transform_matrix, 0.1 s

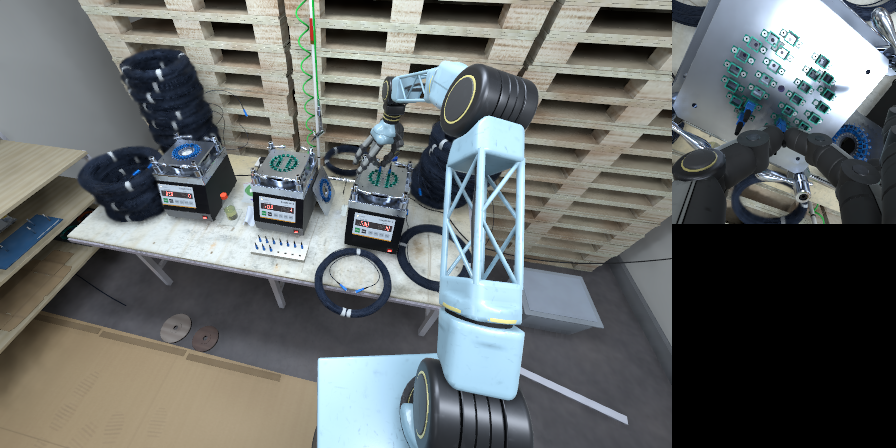R 895 -11 328, -3 7 -100, -24 97 7, 0, tips 0 -12 175, 30 102 174, 0 9 177, -30 96 176. Base. Head -2 50. Camera 18 201 989, 65 -2 -76, -4 -100 0
matrix: -0.971 -0.238 -0.025 0.895 -0.239 0.968 0.068 -0.011 0.008 0.072 -0.997 0.328; gripper: 0.000; thumb: 0.000 -0.012 0.175; index: 0.030 0.102 0.174; middle: 0.000 0.009 0.177; ring: -0.030 0.096 0.176
base: 0.000 0.000 0.000
head: -0.036 0.865

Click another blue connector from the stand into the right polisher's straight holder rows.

matrix: -0.971 -0.238 -0.026 0.895 -0.239 0.968 0.069 -0.012 0.009 0.073 -0.997 0.317; thumb: 0.000 -0.002 0.171; index: 0.030 0.109 0.169; middle: 0.000 -0.007 0.170; ring: -0.030 0.095 0.176
